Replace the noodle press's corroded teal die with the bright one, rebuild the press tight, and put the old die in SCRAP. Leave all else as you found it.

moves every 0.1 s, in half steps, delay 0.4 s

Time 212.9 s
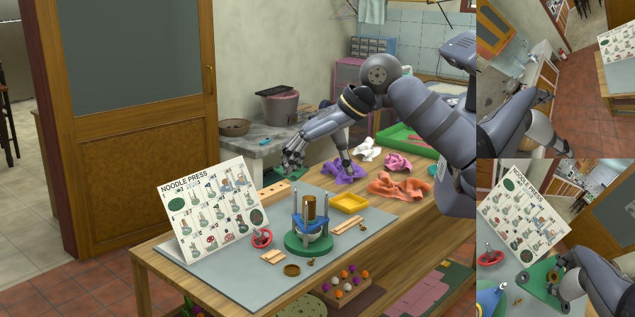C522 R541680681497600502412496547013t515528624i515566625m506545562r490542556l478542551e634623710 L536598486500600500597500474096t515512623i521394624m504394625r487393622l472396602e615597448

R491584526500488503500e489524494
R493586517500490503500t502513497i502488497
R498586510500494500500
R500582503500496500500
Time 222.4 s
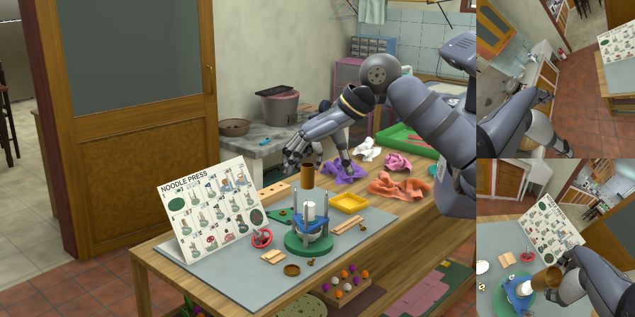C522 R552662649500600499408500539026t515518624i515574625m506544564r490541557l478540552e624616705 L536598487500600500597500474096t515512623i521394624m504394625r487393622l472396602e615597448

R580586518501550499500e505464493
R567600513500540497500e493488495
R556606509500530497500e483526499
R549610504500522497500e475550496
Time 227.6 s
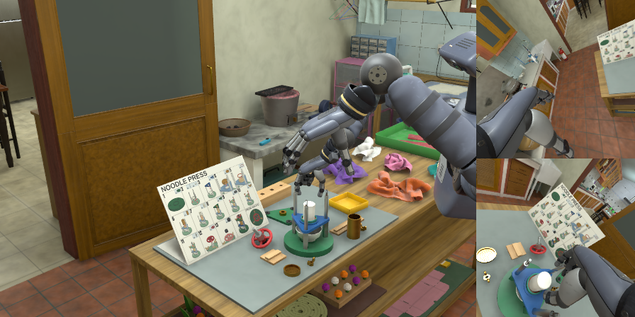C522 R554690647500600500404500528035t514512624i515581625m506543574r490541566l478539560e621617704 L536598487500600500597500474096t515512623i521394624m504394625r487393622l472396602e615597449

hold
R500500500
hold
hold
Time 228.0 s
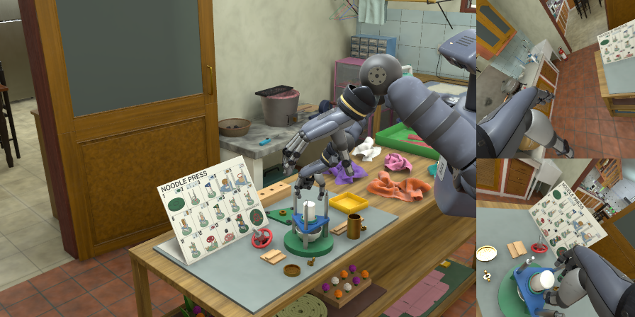C522 R554692646500600500404500528035t514512624i515581625m506543574r490541566l478539560e621618703 L536598486500600500597500474096t515512623i521394624m504394625r487393622l472396602e615597448

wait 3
R500512500
R500524500
R500530503
R500530503
R501524501
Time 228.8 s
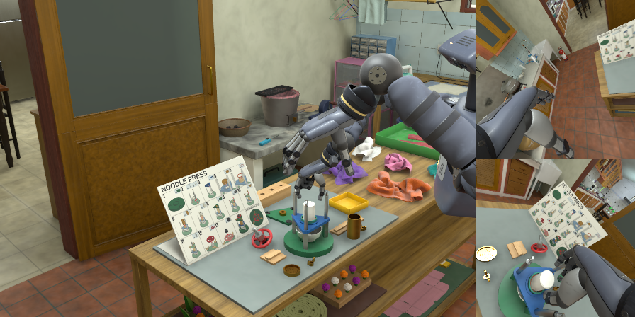C522 R554692646500600500404500529035t514512624i515581625m506543574r490541566l478539560e621618703 L536598486500600500597500474096t515512623i521394624m504394625r487393622l472396602e615597448

R500516500
hold
hold
hold
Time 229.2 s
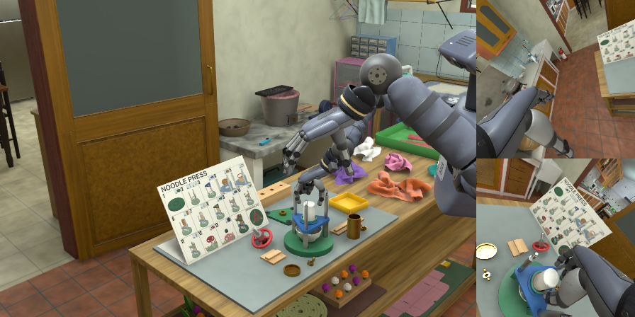C522 R553698647500600500404500529035t514512624i515581625m506543574r490541566l478539560e620622703 L536598486500600500597500474096t515512623i521394624m504394625r487393622l472396602e615597448

Rt501505500i500495500
hold
Ri500495500
Rt500504500i500495500
Rt500504500i500495500
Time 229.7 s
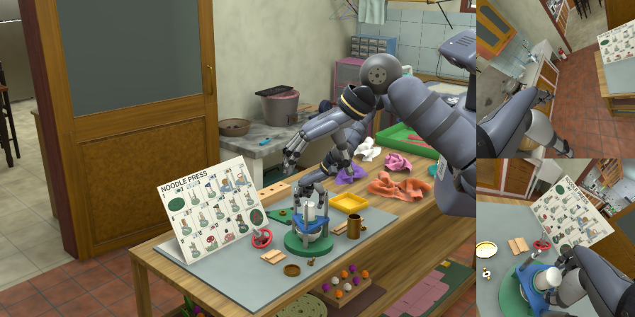C522 R553700646500600500404500528035t514512624i515581625m506543574r490541566l478539560e620623703 L536598486500600500597500474096t515512623i521394624m504394625r487393622l472396602e615597448

Rt500504500i500495500
Rt500504500i500495500
Rt499500500i500499500
Rt500505499i500494499m500500499r500500499l501500499
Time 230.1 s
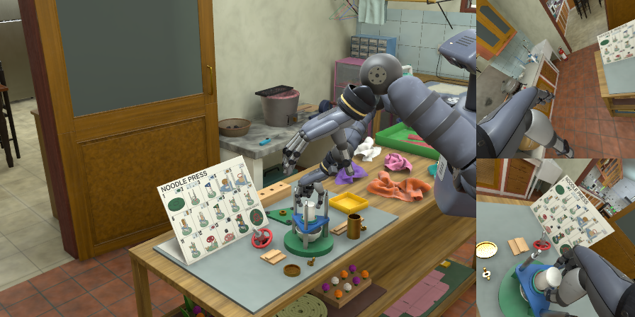C522 R553700647500600500404500528027t515517624i515575625m506543574r490541566l478539560e620623703 L536598486500600500597500474096t515512623i521394624m504394625r487393622l472396602e615597448

Rt501511498i501489498m500500497r500500497l501500497
Rt501515497i501485496
Rm500500497r500500497l501500497
R501496499t501516497i502485496m500500497r499500497l501500497
R501488499m500500497
R500472500m500500497r500500497l500500498
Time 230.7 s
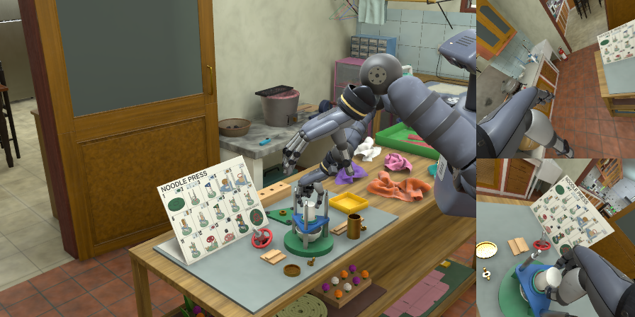C522 R553700647500600500404500529022t515520624i515571626m507543573r491541565l479539559e620623703 L536598486500600500597500474096t515512623i521394624m504394625r487393622l472396602e615597448

R501454501m500500497l500500498e505470503 Le500500500
R506432500500502500500m500500497r500501497l500500498e511456506
R511410501500508500500
R524400500501518499500m500501497r500501498l500501498
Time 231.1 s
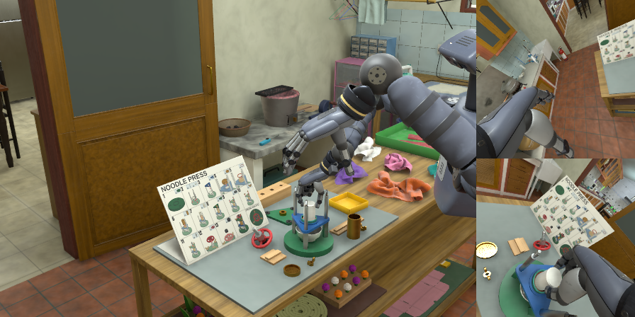C522 R553699646500600500404500529021t515521624i515570625m507543569r490540561l479539555e620622703 L536598486500600500597500474096t515512623i521394624m504394625r487393622l472396602e615597448

R543398500501532499500
R567416500500548500500e504456496
R592448501500566500500m500501499r499501499l500501499e491464487
R598496502501572499500e473488481
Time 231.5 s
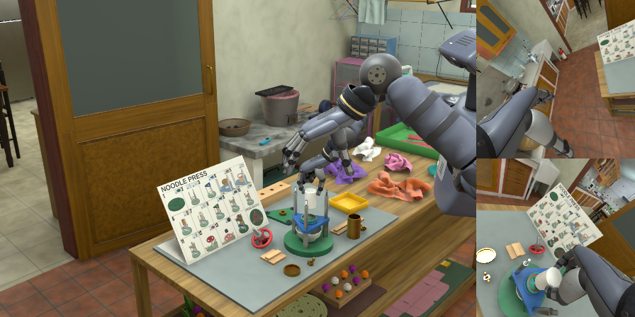C522 R555685647500600500405500531021t515521624i515570625m507543565r490541558l479539553e622614704 L536598486500600500597500474096t515512623i521394624m504394625r487393622l472396602e615597448

R585548502501564499500e461516481
R564586502500548497500e458524476
R540608502500530497500e459538478
R520614501501516499500e463560479
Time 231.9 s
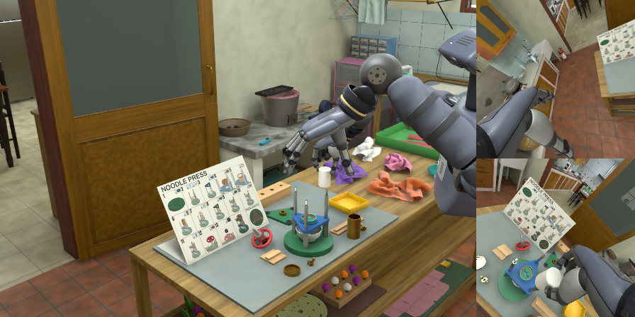C522 R569667647499600500422500562022t515521624i515570625m507545563r490542557l478540551e623605703 L536598486500600500597500474096t515512623i521394624m504394625r487393622l472396602e615597448

R510616499e475578487 Le500500500
R504612499
R501604501
R501590501
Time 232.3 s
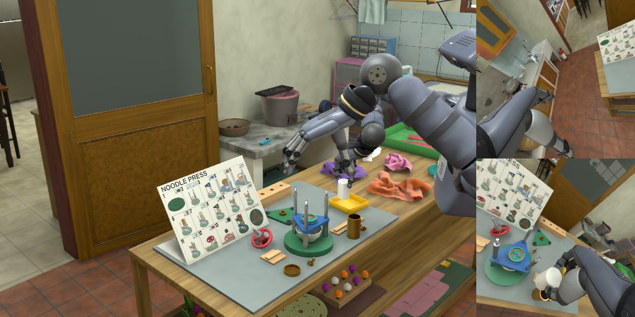C522 R583683647500600500450500586022t515521624i515570625m507545563r490542556l478541551e615611699 L536598486500600500597500474096t515512623i521394624m504394625r487393622l472396602e615597448

R501574499
R500560500
R500544500e507540496
R500530500e513534502
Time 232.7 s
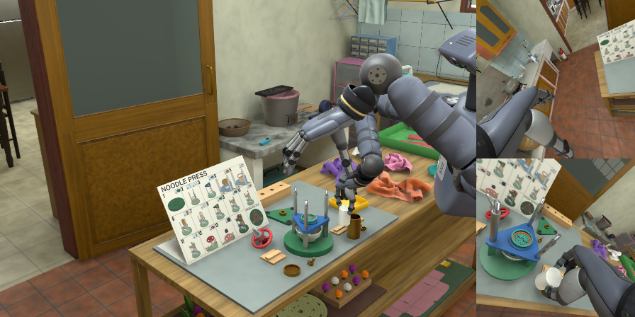C522 R584708647501600501452500588022t515521624i515570625m507545563r490542556l478541551e610627696 L536598486500600500597500474096t515512623i521394624m504394625r487393622l472396602e615597448

R501520501e514528504
R501510501
hold
hold
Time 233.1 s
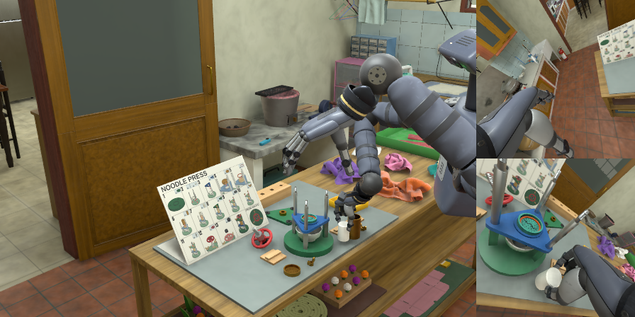C522 R584722647501600501452500588022t515521624i515570625m507545563r490542556l478541551e610637694 L536598486500600500597500474096t515512623i521394624m504394625r487393622l472396602e615597448

hold
Lm500501500
Li498500500m500515500r500508501l500501501
Li496500500m500547485r500538496l502520507
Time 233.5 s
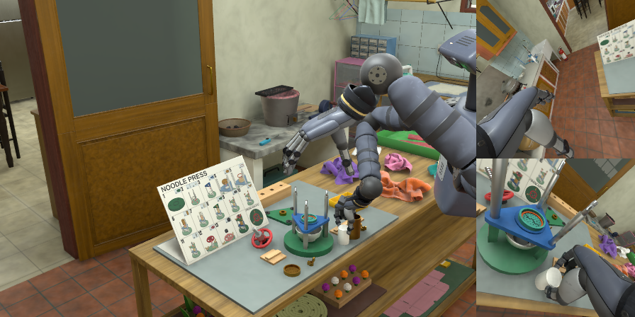C522 R585725647500600501452500588022t515521624i515570625m507545563r490542556l478541551e612641694 L536598486500600500597500474096t515512623i521394624m504394625r487393622l472396602e615597448

Li495500500m501555465r502563471l505552498
Lm502541453r502553450l507562471
Li498500500m502517465r502525452l505540452
Lr501504474l502513464
Ll500500483
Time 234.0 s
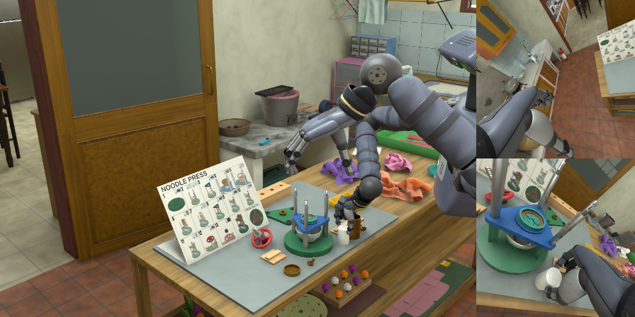C522 R585725647500600501452500588022t515521624i515570625m507545563r490542556l478541551e612641694 L536598486500600500597500474092t515512623i519394624m504415623r487408623l472401605e615597448

Lr500500498
Rt500508499i501493499 L500508500t500492501i500508501m500500499r500500498l500499497
Rt501500500i500499500 L500526500t500488501i500511501
R500492500t500498500i500501500 L500550503t500487501i500512501
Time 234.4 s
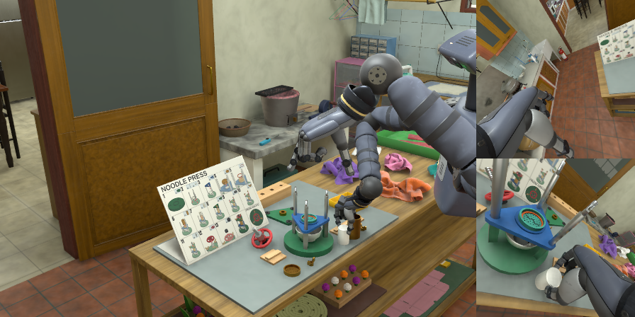C522 R585725647500600501452500588022t515521624i515570625m507545563r490542556l478541551e612641694 L536598486500600500597500474072t515512623i516395624m506456576r490460569l479462565e615597448

R499478499t500497500i500502500 L500574506503500500500t500487500i500513500
R499456499t500497500i500504500 L499594514506502498500t500487500i500514500l501500500
R500432500t500493500i500508500m500499503r500499502l500499501 L499608523509502498500t500487500i500512500
R499412501t500489500i500513500m500499506r501497503l501498505e505448517 L499614533512502495500t500488500i500513500e469638517
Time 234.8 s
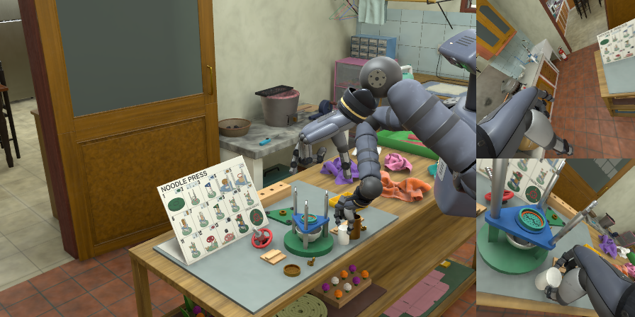C522 R585725647500600501452500588023t515520625i515571625m507545563r490542556l478541551e612641694 L536601487500600500597500474060t515505624i515403625m506457574r490460566l478461560e614600447

R494398500499496499500r500499506e503436516 L500610545516504494500t500490500i500512500e486620523
R490390501500494497500m500500506r500500504e506430513 L501604555519506494500t500491500i500510500
R487388501503490497500m500500505r500499503l500500502 L500598564522506494500t500492500i500504500
R480388499503486497500m500499505r500500502l500500502e507416505 L500594572525506492500t500498499i500505499
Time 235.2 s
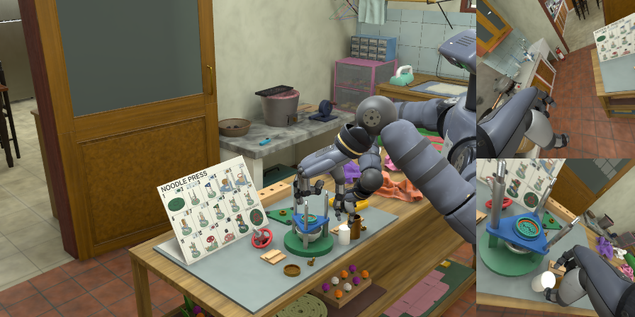C522 R584715647500600501452500588030t515516625i515576625m507545563r490542557l478541551e613637696 L536620490501600504596500473036t515489624i515419625m506457574r490460566l479461560e609624446

R475390498503482495500r500500502e511406503 L499588581526506490500t501484496i502519495m500500498r500500498l500500498
R460394498505472493500r500500502l500500502e517418501 L499580586529506490500t500497499i500503499m500499500r500499500l500500499
R446402497506462492500r500500502e517434498 L497572591529506490500t501486497i501511497m500500498r500500498l500500498
R428430497509450489500r500500502l501500502 L500566596530506489500t499506502i498490503m500500501r500500501l500500501
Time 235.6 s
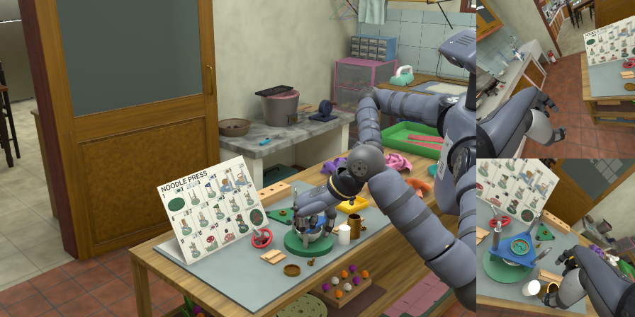C522 R582691647501600501448500585043t515507625i515586625m507544571r490540562l479539556e615622699 L536644502506598518595500470019t515477624i516431625m506457574r490460566l479461560e607648452

R411474496512434489500 L501562601530506489500
R411524496513434491500 L498558603530506489500
R429572499512448495500 L498554606530506489500
R455602497509466498500 L501550606529506488500
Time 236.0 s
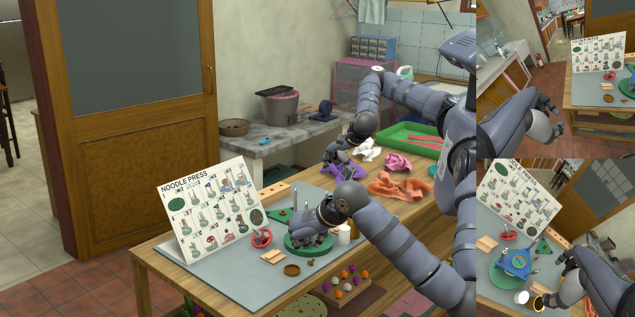C522 R574668647505600505431500573043t515506625i515586625m507543574r490540565l478539558e618604700 L536662522515591538594499465005t516468622i516441623m506456573r490460565l479461558e608663459

R480612499506484500500 L502546608529506488500i500499500
R494606500501494501500 L503544609528506489500
R501596499 L505542611526506487500
R503580500e489542494 L506540612525506489500
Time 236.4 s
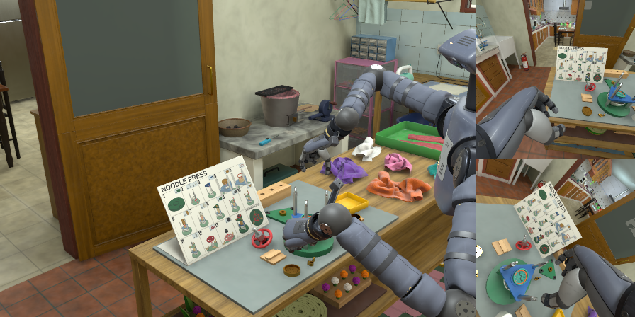C522 R556671646508598518407501536043t515506625i515586625m507543574r490540566l479539560e615605698 L536675545525578557592500460014t515474624i515433626m506456574r490460566l478461559e606676471

R503562500e492530494 L506538612523504490500e499524544
R503544500e495522494 L508538611520504490500e502534587
R501528499 L509536610516504491500
R501516501 L512538613513502494500
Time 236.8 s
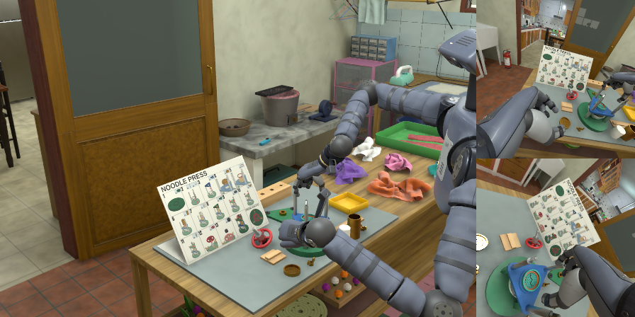C522 R553693646507598520404501528043t515506625i515586625m507543574r490540566l479539560e611618696 L537684571535562570589500455015t515474624i515432626m506456574r490460566l478461560e604687487

L513538611509502495500
R500500500 L515538601e490504552
L516536587e483496526
L516536569501498501500e481492512
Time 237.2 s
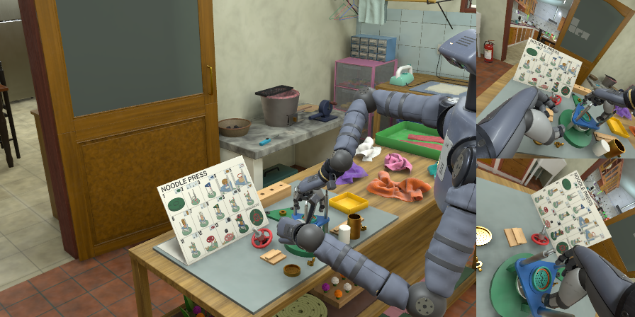C522 R553704646506598520404500528043t515506625i515586625m507543574r490540566l479539560e610623695 L539692596543547577588500452015t515474624i515432626m506456574r490460566l478461560e604695506

L514534552e484492506
L512528535e487494503
L510520520e492496499
L505510509e493498498
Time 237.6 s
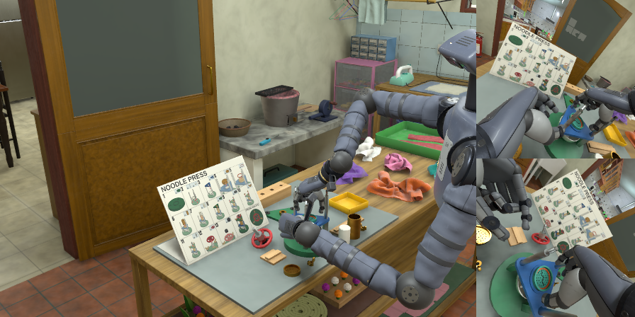C522 R553705646506598520404500528043t515506625i515586625m507543574r490540566l479539560e610624695 L543700619545543578587500450015t515474624i515432626m506456574r490460566l478461560e602696518

L501504501
hold
L500500500
R500500500
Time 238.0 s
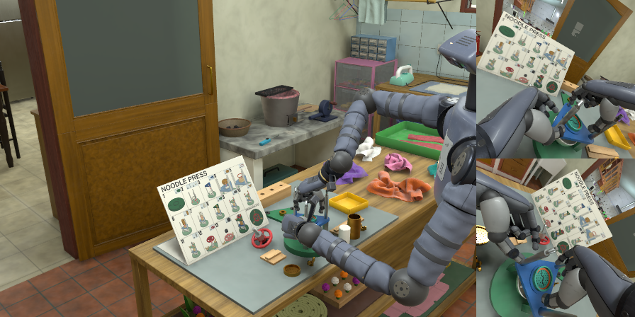C522 R553705646506598520404500528043t515506625i515586625m507543574r490540566l479539560e610624695 L545706628544542579587500451015t515474624i515432626m506456574r490460566l478461560e599695519

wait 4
R501514499501498504500i500499500 L505506509
R503530497501498507500t500505500i501494500m500500499r500500499l500500499 L510514515e496496504
R501532499t500502500i500497500m499500500r500501500l499500500 L512516519499500499500e492494499
R500526500t500503500i500497500l500501500 L510516518e493496504
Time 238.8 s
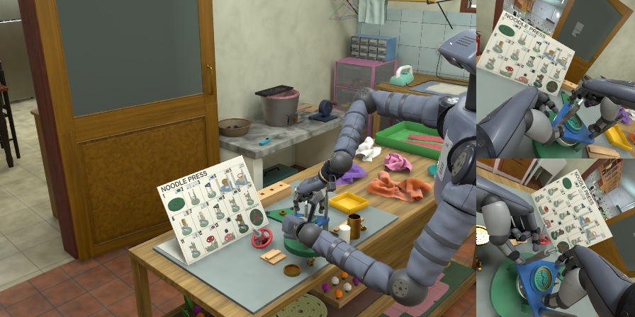C522 R553705646506598520404500528043t515506625i515586625m507543574r490540566l479539560e610624695 L546707628544542579587500451015t515474624i515432626m506456574r490460566l478461560e599695519

R501520499t500509499i500492499m500500498r500500498l500501499 L510516518e499502508
R501512499t500501500i500499500m500500501r500499500l501500500 L509514516
Ri500503500r500500501 L508512512
L504512507
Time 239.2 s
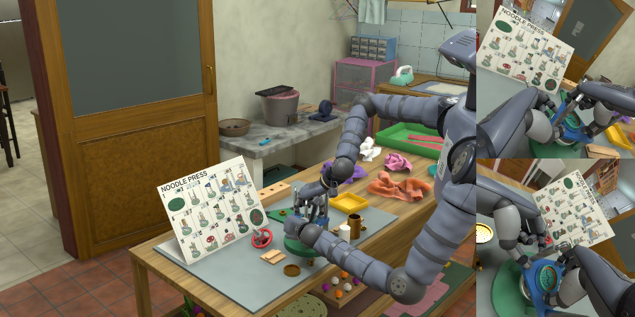C522 R553710646503598521404497528039t515509625i515582625m506543574r490540566l478539559e609627694 L548710632544542579587500451015t515474624i515432626m506456574r490460566l478461560e598694520

L501510504
R499502501 L501508501
Rt501499500 L500508500
Rt501499500 L500510500
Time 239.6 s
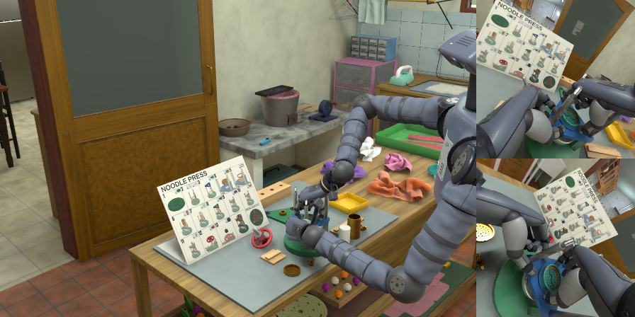C522 R554712646503598521404497527037t515511624i515582625m506543574r490540566l479539559e609629694 L549713635544542579587500451015t515474624i515432626m506456574r490460566l478461560e598694522

hold
hold
Ri500495500 Lt498500500
Li499499500
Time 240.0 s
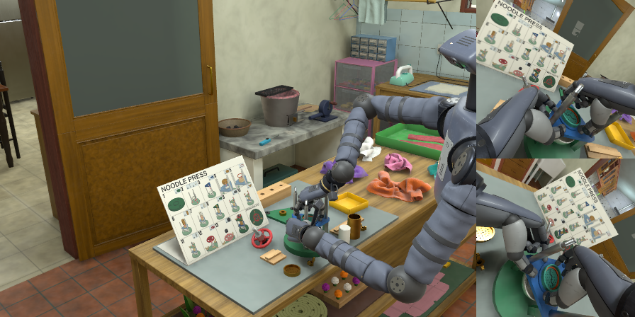C522 R554712646503598521404497527038t515510624i515583625m506543575r490540566l479539559e609629694 L549714635544542579587500451015t516474624i516433626m506456574r490460566l478461560e599695522

Ri500495500 Lt497500500
Rt501506500i501494500m500500499
R500502500t501508500i501493500m500500498r500500498l500500499
Rt501509499i501493499m500500497l500500498 Li498498500
Rt501509499i501491499r500500497 Lt496500500
R500504500t501510499i501489499m500500498l500501498
R500502500t501510499i501488498m500501498r500501498 L501510499
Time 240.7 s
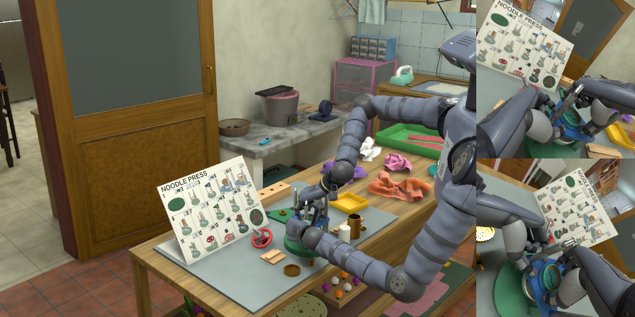C522 R554712646503598521404497527036t515511624i515580625m506543574r490540566l479539559e609629694 L549714635544542579587500451015t516474624i516433625m506456574r490460566l478461560e599695522

R500498500t501511499i501486498l500500498
R499494501t501512499i501485498m500500498r500500498l500500499 Lt496500500
R500490500t501514499i501484498l500500499
R500488500
R499484499t501516498i502482497m500500499 Li498497500
R499484499t501517497i502481497r499501499l500500499 Lt495500499
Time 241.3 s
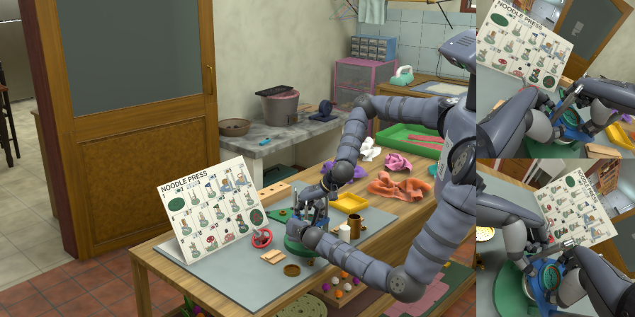C522 R554712646503598521404497528033t515514624i515579625m506544570r490541562l479540556e609629694 L549714635544542579587500451015t516474625i515433625m506456574r490460566l478461560e599695522

R499484499t501519497i502480496m500500499
R500490500
R499492501t501521496i502478495m500500499r500500499 Li499498501
R499490501t501523496i502477495m500501499l501501499 Lt498497500i500501500
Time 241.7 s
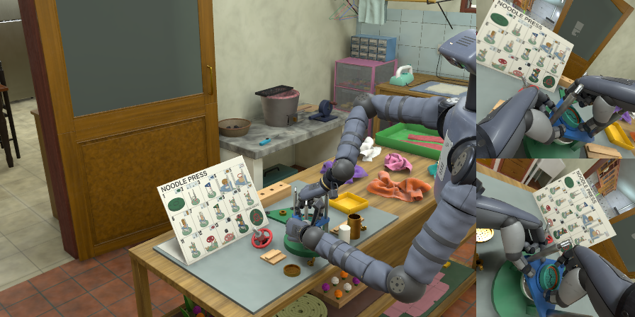C522 R554710646503598521404497528032t515514625i516578625m506544568r490541561l478540555e609628695 L549714635544542579587500451015t516474625i515433625m506456574r490460566l478461560e599695522

R499488501 Lt500493499i501506499m500500498r500500498l501500498
R499490501t501525495i502476495m500500499r500501499 Lt500488498i501510498m500500497r500500497
Rt502526494i502475494m500500499l500500499 Lt500493498i501508498m500500497l501500497
Rt502527494i502473494r500501499 Lt499499499i500503499m500500497r500500497
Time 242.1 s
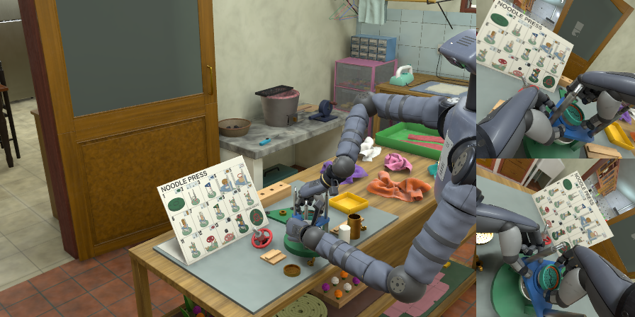C522 R554707646503598521404497527032t515514624i516578625m506544567r490541560l478540554e610627695 L549713635544542579587500451015t515474624i515432625m506456574r490460566l478461560e599695522

Rt502528494i503472493m500500499r500500499 Lt499502501i500501500m500500497r500500497l500500498
Rt502529494i503471493m500500499r500500499 Li499500500m500500497l500500498
R501492499t502530493i504470492m500500498r500500498l500501499 L503504497t498505501i499498500r500499499l500499499
R500478500t502528494i503472493r500501498e500484500 L501496499t498506501i499498501m500500501r500499500l500499500
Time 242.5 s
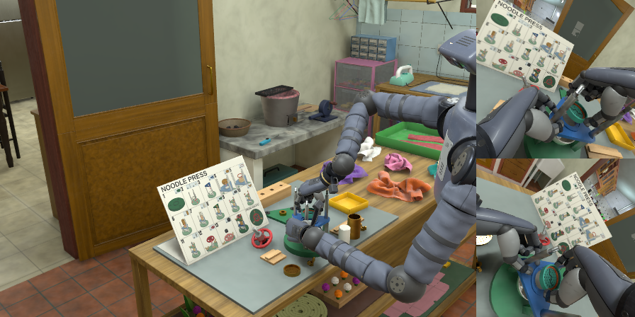C522 R553706646503598521404497527032t515514624i515578625m506544566r490542559l478541553e610626695 L549714635544542579587500451003t517465623i516437624m507456571r490460563l479461557e599695522

R500460500t502526495i503474494m500501498l500501499e501474501 L498488491i499498501m500500502r500499501l500500501
R500444500t502524495i502476494e507466507 L490478480m500500503r500500502l500500502
R501432499t501523496i502477495r500500499e509462508 L481468466t500503500i500498500m500500505r500501505l500501504e495494488
R501428499l501500499e511460506 L472456450i500498500e482490462
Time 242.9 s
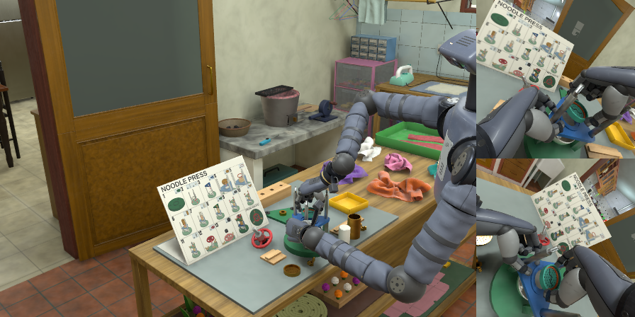C522 R554705646503598521404497528032t515514624i516578625m506544565r490542557l478541552e610626695 L549714635544542579587500451007t516468623i516436624m507456568r490460561l479460555e599695522

R506432513500498500500t501522496i502478496e525464516 L476450428497498503500t500502500r500500502
R511436536500496500500i502479496e549466534 L487442404487492506500r500500501
R519454558501492499500t501521496e567474542 L498446389480486510500
R528482577501488499500e583492549 L501456387478486511500
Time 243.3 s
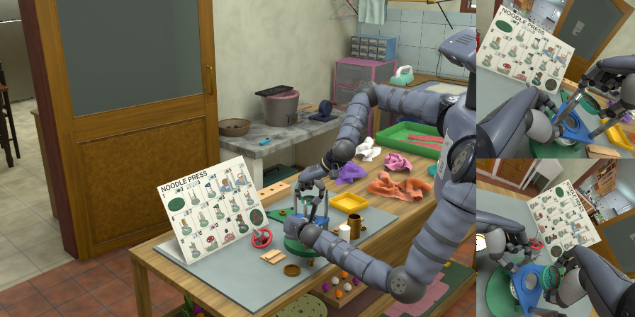C522 R554692646503598521404497528032t515514624i515578625m506545563r490543556l478542551e611618697 L546708630544542579587500451013t515473624i515433625m507457572r490460564l478461558e598693520

R532508584499488499500e593510548 L502466388478486509500
R526524584499490499500e588516539 L500470388478486509500
R525538579501490499500e580522530 L497476385477486507500
R523544574501490499500 L496474384477486507500
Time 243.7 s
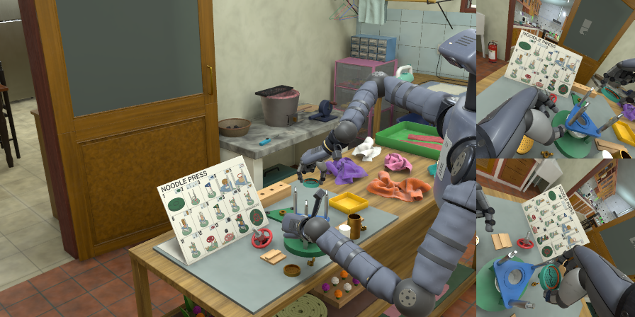C522 R557681655502598521403497523033t515514624i515578625m506545563r490543556l478542551e621611703 L543697608535554577591500458015t515474624i515432625m507457574r490460566l478461559e597690502

R523552568500490500500 L498476384477486507500
R523558565500490500500 L501478384476486506500
R521566559500492500500 L500480385476486506500
R518570553500494500500 L497482385476486506500
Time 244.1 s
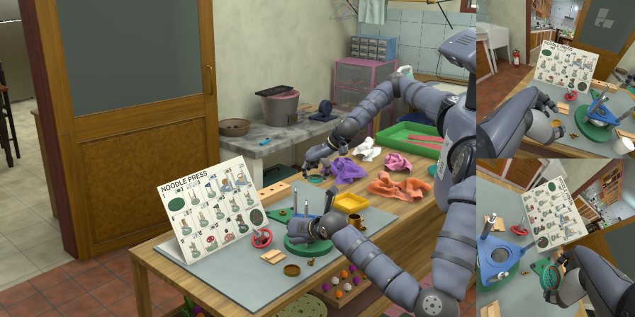C522 R563687674502598521401498515033t515514624i515578625m506545563r490543556l478542551e641614712 L542691582523568569595500469015t515474624i515432625m507457574r490460566l478461559e601682482

R514576546501494499500 L496486394477486504500
R512578540500494500500 L497488403480488502500
R509582532500496500500e487522498 L498492419482490500500
R508582525500498500500e478522496 L498494438484492500500
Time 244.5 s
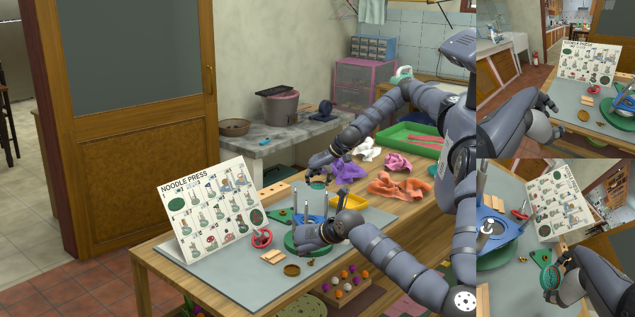C522 R567700688501598521400499508033t515514624i515578625m506545563r490543556l478542551e653620715 L542686556512581558598500480015t515474624i515432625m507457574r490460566l478461559e608668463

R503574516500498500500t501520497i502479496 L497496454490494501500
R504566507 L498500470493498501500
R503554503 L501504483
R501540501501500501500
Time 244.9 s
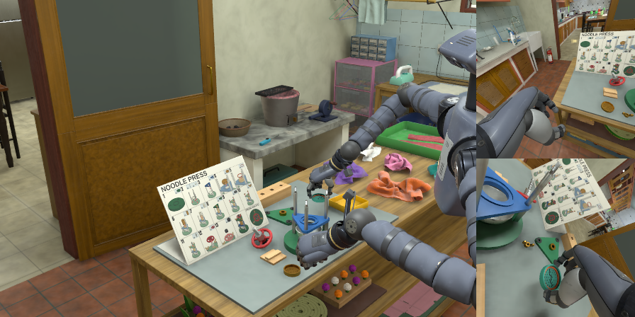C522 R570719696500598522400500504033t515514624i515578625m506545563r490543556l478542551e654625715 L541684536506589546599500489015t515474624i515432625m507457574r490460566l478461559e615650450

R500528500 L501500499500498500500
R500516500
R500508500 L500500500
hold
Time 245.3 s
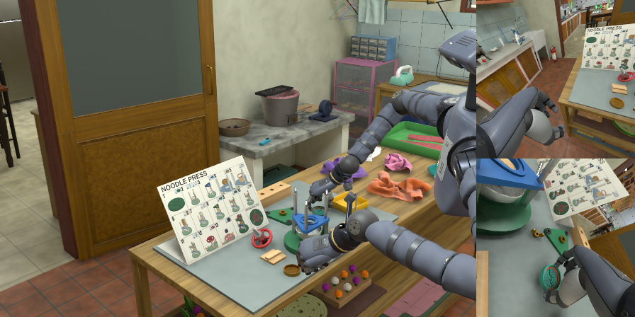C522 R570732698500598522400500503033t515514624i515578625m506545563r490543556l478542551e649631714 L541684530504591542600500490015t515474624i515432625m507457574r490460566l478461559e618645448

hold
R500502500t500515498i501485498
Rt500505500i500495500
R500500500t500499500i500501500
